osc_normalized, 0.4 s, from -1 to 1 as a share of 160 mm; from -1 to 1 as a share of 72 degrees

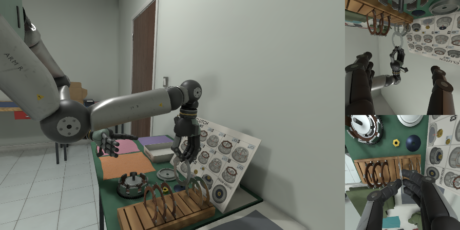R 618 -168 193, 0 0 -100, 100 1 0, 0, tips 0 -9 144, 23 6 147, 0 6 146, -23 7 146. L 457 35 191, 71 -70 -10, 70 71 0, 126, tips 0 76 145, 23 -74 146, 0 -74 147, -23 -74 147. Base. Camera 296 -658 458, 46 86 -19, 89 -46 7

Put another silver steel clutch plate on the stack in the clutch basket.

[-0.054, 0.314, 0.157, 0.005, -0.004, -0.034, 1.00, 0.000, 0.000, 0.000, 0.000, 0.000, 0.000, 0.000, 0.000, 0.000, 0.000, 0.000, 0.000, 0.000, 0.000, 0.000, 0.000, 0.000, 0.000, -1.00, 0.000, 0.000, 0.000, 0.000, 0.000, 0.000, 0.000, 0.000, 0.000, 0.000, 0.000, 0.000, 0.000, 0.000, 0.000]
